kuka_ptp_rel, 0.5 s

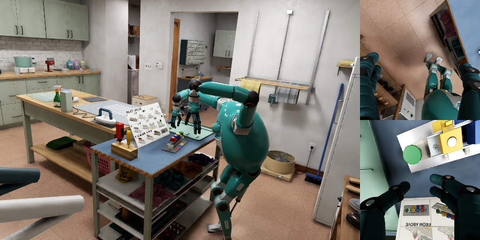R joints 106 66 -72 110 100 -95 17, 453 -183 955, -5 -7 -100, 63 77 -9, 32, tips 0 -25 146, 12 24 146, -12 24 147. L joints 21 136 7 91 -45 94 -58, 398 425 1156, 0 -1 -100, 35 -94 1, 126, tips 0 75 145, 12 -74 147, -12 -74 147. Torso joints 428. Base. Camera 553 1732 1597, -6 -95 -29, -100 4 7

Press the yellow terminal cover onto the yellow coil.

R: PTP_REL {A1 -8.36, A2 18.17, A3 0.91, A4 -4.64, A5 -0.38, A6 5.79, A7 1.00}
R: GRIP(31.3)
